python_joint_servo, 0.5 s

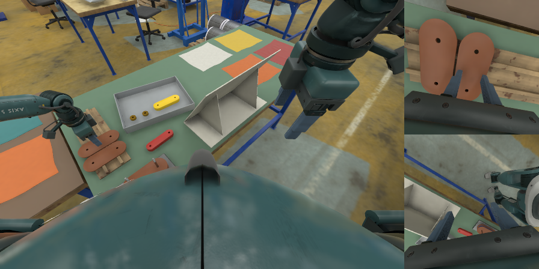R joints 96 51 -71 131 -71 105 -5, 314 -172 1184, 1 0 -100, -100 4 -1, 80. L joints 87 63 -121 81 -86 56 -30, 449 442 886, 0 0 -100, 74 67 0, 40. Torso joints 503. Base. Head 0 55. Camera 101 0 1420, 57 0 -82, 0 -100 0
right.servo_j([1.681, 0.882, -1.242, 2.278, -1.247, 1.832, -0.079])
right.gripper.move(0.080)
left.servo_j([1.520, 1.102, -2.118, 1.421, -1.498, 0.981, -0.531])
left.gripper.move(0.040)
torso.move(0.503)
base.move(0.000, 0.000, 0.000)
head.move(0.001, 0.960)

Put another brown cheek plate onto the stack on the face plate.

right.servo_j([1.681, 0.881, -1.242, 2.277, -1.247, 1.832, -0.079])
left.servo_j([1.482, 1.082, -2.118, 1.397, -1.496, 0.946, -0.523])
head.move(0.001, 0.959)
